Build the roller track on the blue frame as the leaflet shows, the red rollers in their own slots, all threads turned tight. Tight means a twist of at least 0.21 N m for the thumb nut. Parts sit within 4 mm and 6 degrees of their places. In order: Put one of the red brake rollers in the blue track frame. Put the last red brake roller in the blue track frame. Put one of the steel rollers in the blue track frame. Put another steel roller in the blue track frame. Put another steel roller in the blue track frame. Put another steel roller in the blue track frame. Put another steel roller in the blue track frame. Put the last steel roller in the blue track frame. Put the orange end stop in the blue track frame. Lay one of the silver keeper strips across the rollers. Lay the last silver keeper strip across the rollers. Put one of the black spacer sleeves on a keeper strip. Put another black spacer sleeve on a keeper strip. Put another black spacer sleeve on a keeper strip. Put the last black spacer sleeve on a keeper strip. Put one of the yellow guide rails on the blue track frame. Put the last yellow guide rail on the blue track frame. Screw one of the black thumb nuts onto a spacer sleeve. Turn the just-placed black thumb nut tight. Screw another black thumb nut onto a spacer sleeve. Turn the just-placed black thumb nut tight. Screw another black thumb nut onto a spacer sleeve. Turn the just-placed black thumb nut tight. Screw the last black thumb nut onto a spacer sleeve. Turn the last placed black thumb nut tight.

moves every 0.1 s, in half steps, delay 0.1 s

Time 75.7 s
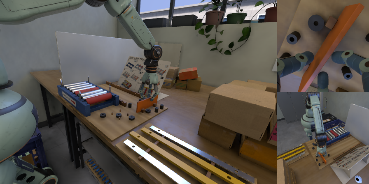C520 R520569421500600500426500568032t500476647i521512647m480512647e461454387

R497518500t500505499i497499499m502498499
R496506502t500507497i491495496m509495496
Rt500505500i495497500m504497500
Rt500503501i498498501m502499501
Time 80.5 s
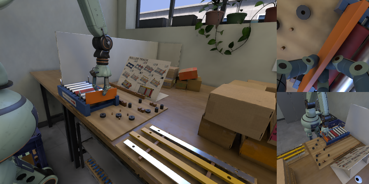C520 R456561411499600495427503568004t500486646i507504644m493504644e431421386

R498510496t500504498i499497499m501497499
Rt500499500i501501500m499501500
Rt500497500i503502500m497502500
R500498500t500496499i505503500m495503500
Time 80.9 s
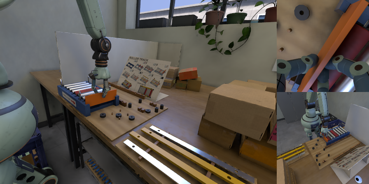C520 R456563410500600496427503568008t500483647i508506644m492506644e431421386

Rt500492499i512506501m489505501
Rt500494500i510505502m490505502
Rt500497501
hold
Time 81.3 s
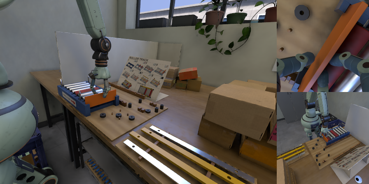C520 R456562410500600496427503568027t500477646i518511646m482511646e431421386

Ri502501501m498501501
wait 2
R500486500
R501468498
R508450486
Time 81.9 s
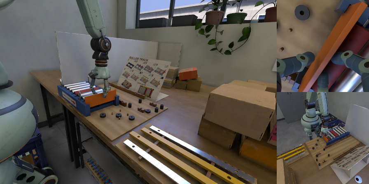C520 R456560410500600496427503568029t500477647i519512646m480512647e429419384

R519440472500502500500t500495500i505502500m495502500
R535454449500512500500
R547478427500524500500m496502500
R554492418500534500500
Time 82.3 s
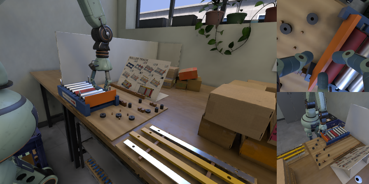C520 R461550402500600497431503572038t500473647i523513646m477513647e428412374

R556498419500540497500
R557500417500544497500
R557500417500548497500
R557500417500552497500
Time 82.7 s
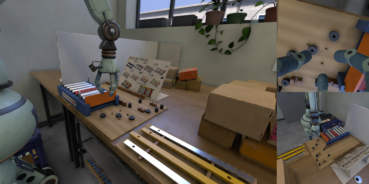C520 R474549383500600498456502590040t500472647i524514647m476514647e434412366

R557502417500554497500
R554502418500556500500
R554500418500556500500
R557500417500556497500
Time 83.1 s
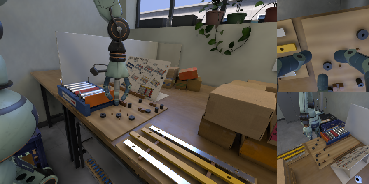C520 R486549365499600499496501600040t500472647i524514647m476514647e440414357

R556502419500554497500
R556510419500552500500
R551520425500550500500
R537540446498546499500
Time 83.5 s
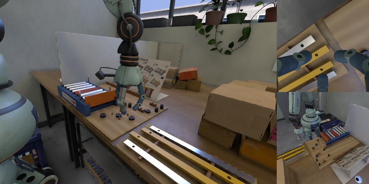C520 R498551347499600500536500593040t500472647i524514647m476514647e448419349

R523556464498542499500
R511550483498536499500
R504534495500528497500
R499518502501516498500
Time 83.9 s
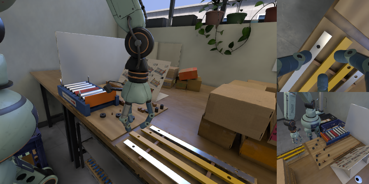C520 R502561341499600500562501578040t500472647i524514647m476514647e456426346

R499506502500506500500
hold
hold
R510504490
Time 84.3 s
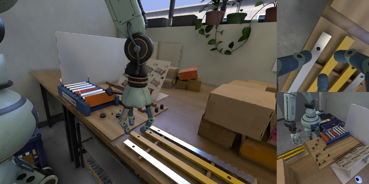C520 R502562341500600500566500575040t500472647i524514647m476514647e456426346

R524510478
R544518463
R559524450
R568530442
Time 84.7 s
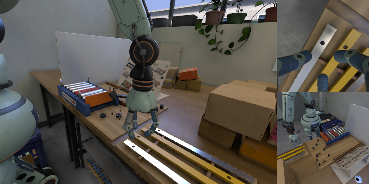C520 R509565335499600500566500575040t500472647i524514647m476514647e462432342

R571532439
R570532440
R563532445500500497500
R546532460
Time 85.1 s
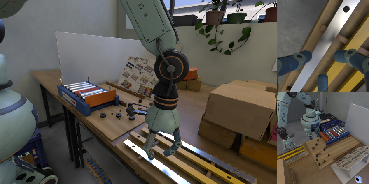C520 R524572322499600500566500575040t500472647i524514647m476514647e470445334

R528532474
R514530488
R505524497t500506500i495497500m504498500
R500514500i491495500
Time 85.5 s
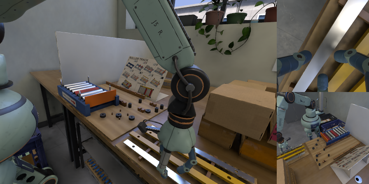C520 R530579317500600500566500575040t500472647i524514647m476514647e473452331

Rt500506500i496498500m504498500
Rt500500499i495497500m505497500
hold
Ri499499500m505497500
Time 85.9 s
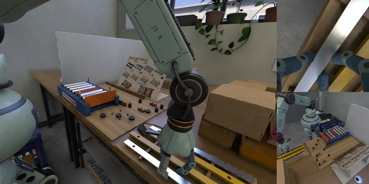C520 R530580317500600500566500575030t500476647i519512647m480512647e473452331

Rt500506498i497497498m503498498
Rt500511497i493495496m506496496
Rt500514495i489492493m509493494
R500498500t500512496i490492494
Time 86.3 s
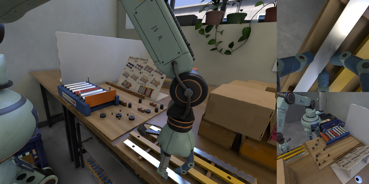C520 R530580317500600500566500575025t500477646i516511646m484511646e473452331

R500484500i493492496m506492496
R500464500t500511496i493493496m506494496
R500438500m506494497
R500418500
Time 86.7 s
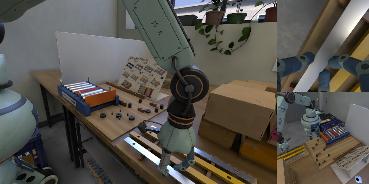C520 R529574317500600500566500575020t500477647i511510644m487510644e471447332

R499412502i496493497m504494498
R492412507
R476422522
R455434541
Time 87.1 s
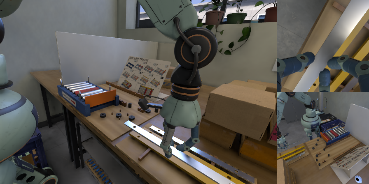C520 R528556318501600500566499575019t500477647i511510644m488510644e463434334

R436460559
R425482571i497492497m503493497
R421496572
R421498572
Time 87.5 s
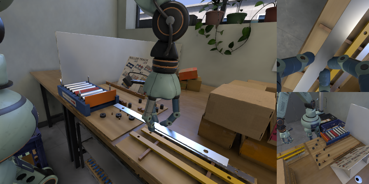C520 R514548331501600500566500575019t500477647i511510644m488510644e453422342

R419500574
R419500574i495493497m504494497
R419498574500502503500
R421498572
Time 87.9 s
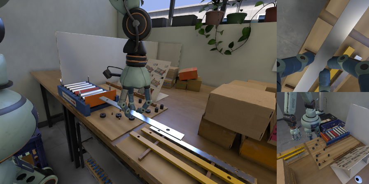C520 R496548347501600500566500575019t500477647i511510644m489510644e443415351

R421500572
R421500572
R419498574
R419498574500500500500
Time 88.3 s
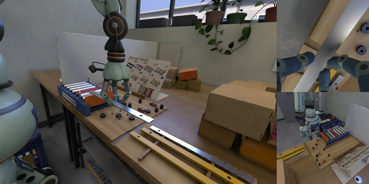C520 R479548364500600500566500575019t500477647i510510644m489510644e434410358

R421500572
R422500574
R422500574
R421500575502502501500
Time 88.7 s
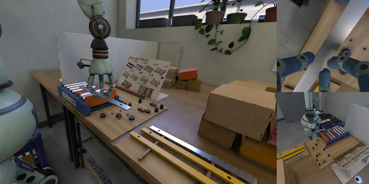C520 R461548380501600499567500575019t500477647i510510644m489510644e425408365

R419498574
R419498574
R421500575
R422500577
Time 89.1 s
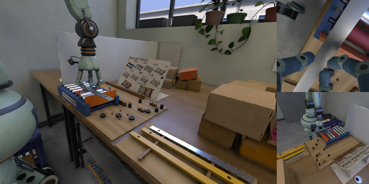C520 R444548396501600499567500574019t500477647i510510644m489510644e417407372

R421500575502500501500
R421500575
R421500575
R421500575
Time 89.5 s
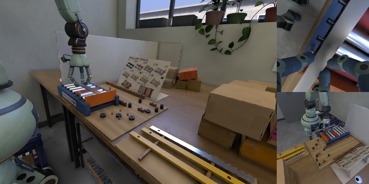C520 R426548412501600500567500574019t500477647i510510644m489510644e410408379

R426500572
R434502565
R454508546502502501500
R473512527
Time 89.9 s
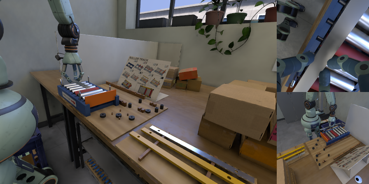C520 R412548425500600500567500574019t500477647i510510644m489510644e405409385

R489508514
hold
R500500500
hold
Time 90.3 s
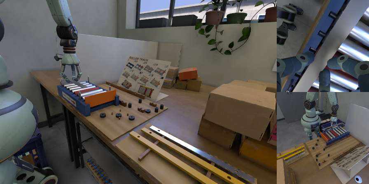C520 R409550429500600500568500573019t500477647i510510644m489510644e404411388

hold
R498500496499498504500
R495502491498498509500
R493504487497498513500
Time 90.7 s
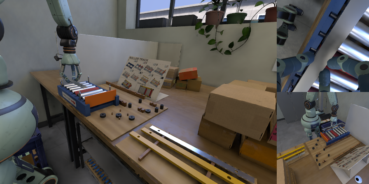C520 R408550429499600500567501574019t500477647i510510644m489510644e404411388

R491504485498498516500
R493506489500498513500
R495508493504500508500
R497508498502500504500
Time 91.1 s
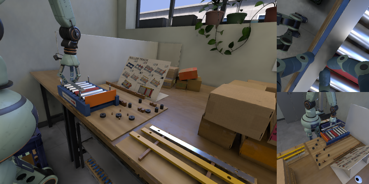C520 R406551426489599500566508575019t500477647i510510644m489510644e407412388

R499506502500500503500
R499504504
R499502504502500501500
R498502503
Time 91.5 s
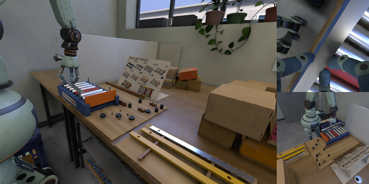C520 R406553426487599500566509575019t500477647i510510644m489510644e407412389

R496504502
hold
R497502498
R501502496502500501500
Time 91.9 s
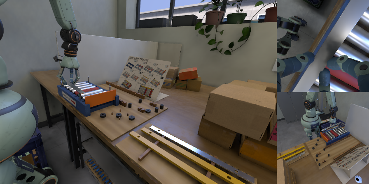C520 R406553426487599501566508575018t500477647i509510644m489510644e407413389

R502502497i497492497
R503502500i496493497
R499502502
R498502503
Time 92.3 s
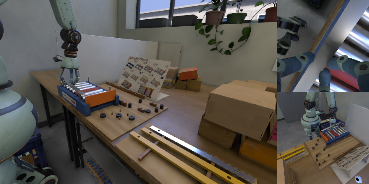C520 R406554426486599501566508575018t500477647i509510644m489510643e408413390

hold
hold
hold
R499500502
R498502503498500499500
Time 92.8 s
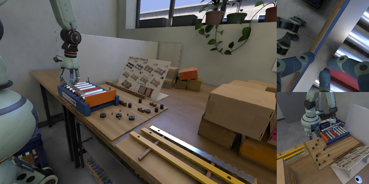C520 R406554426486599501566508575018t500477647i509510644m489510643e408413390

R498506503497500498500
R499506502495500496500
R499504502497502495500
R498504503
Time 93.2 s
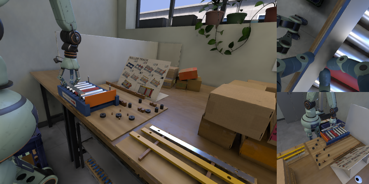C520 R406555426489599499566508575018t500477647i509510644m489510643e407414392

R497504500498500499500
R497502498497498498500
R501502496
R502502497498500499500
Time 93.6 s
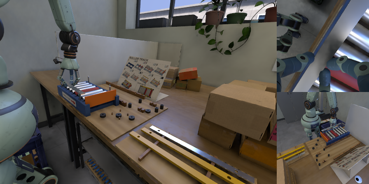C520 R406556426490599497566508575018t500477647i509510644m489510643e406415392

R500502500498502499500
R498504503498502499500
R499504502
R502502497i498493497
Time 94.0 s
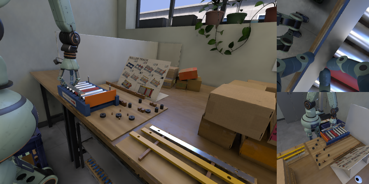C520 R406557426491600497567509574018t500477647i509510644m489510643e406415393

R502502497
hold
hold
hold
R498504503
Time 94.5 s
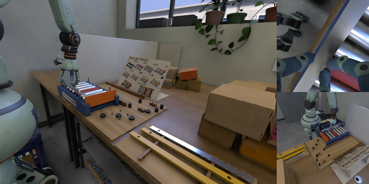C520 R406557426491600497567509574018t500477647i509510643m490510643e407415393

R496508505500498500500
R500508500
R505506497
R501506498498502499500
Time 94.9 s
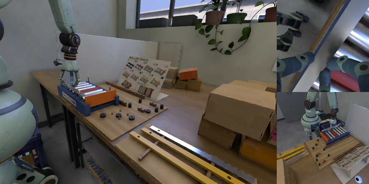C520 R406558426491600496566509575018t500477647i509510643m490510643e407416395

R494506501
R498506503
R502506501
R503506500i498492498m502493498
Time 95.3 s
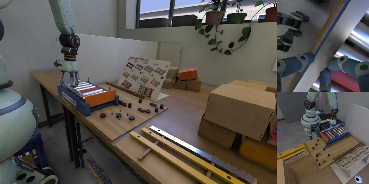C520 R406560426491600496567509574018t500477647i509510643m490510643e407418396

R501506496
R498506499
R496504505
R499504502
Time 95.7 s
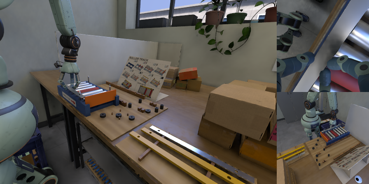C520 R406561426491600496567509574018t500477647i509510644m490510643e407418397

R504506498
R501506498
R497506500
R496506502
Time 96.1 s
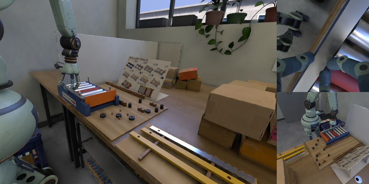C520 R406563426491600496567509574018t500477647i509510644m490510643e407419398

R500506503
R503506500
R502506494
R501504496
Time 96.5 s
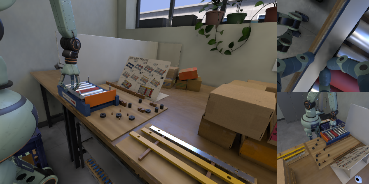C520 R406564426491600496567509574018t500477647i509510644m490510643e408420399

R499502502t500509496i498495498m502495498
Rt500503499i500498500m500498500
Rt500499500i501500500m499500500
R500498500t500497500i503501500m497502500
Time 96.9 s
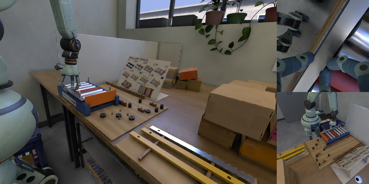C520 R406564426491600496567509574019t500476647i510511644m490510643e408421399

Rt500495500i505502500m495502500
Rt500495500i511504502m490503502
Rt500498499i512503502m488503503
Rt500501499i510502502m487503503
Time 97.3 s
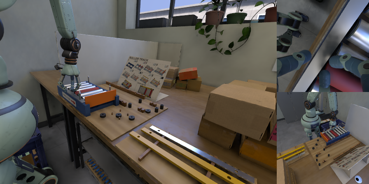C520 R406564426491600496567509574029t500471647i515512644m485512643e408420399

Ri510502503m487504504
Rt500501500i509502503m488504504
Ri509503503m488505504
Ri509503503m488505504
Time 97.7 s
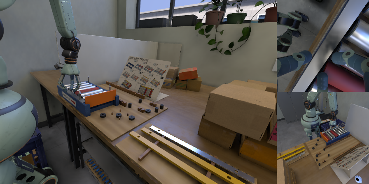C520 R406563426492600496567508574035t500472646i522512645m478511645e408420399

Ri508504503m488506504
Ri508504503m489506505
R500506500m488507505
R500492500
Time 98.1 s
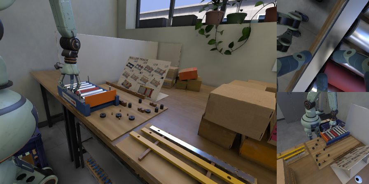C520 R406563426492600496567508574038t500472646i524513646m477512646e407419398

R503474500i506504502m488507504
R515448494500498500500i499501500
R529430485i495499498m505498498
R556446470m509496497
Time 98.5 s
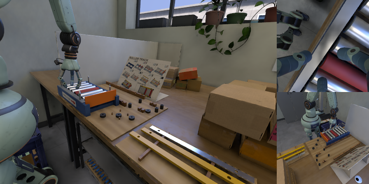C520 R409553425492600496566508575049t500472646i528516648m467518649e407413389

R580474459500500497500i496498499
R593492456m505498499
R595498453
R597502451500500497500
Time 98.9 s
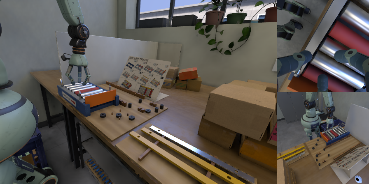C520 R428549415493600497566507575040t500472647i524514647m475514647e414410381

R598502452
R598502452501500496500
R598502452
R597500451
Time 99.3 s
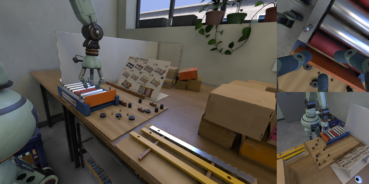C520 R449549405494600498566506575040t500472647i524514647m476514647e423411376

R598500452500498497500
R597502451501498496500
R597502451
R598502452500500497500
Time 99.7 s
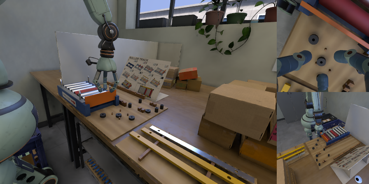C520 R470549394495600499565504576040t500472647i524514647m476514647e432413371

R598502452500500497500
R595502453500500497500
R598502452501500496500
R598502452
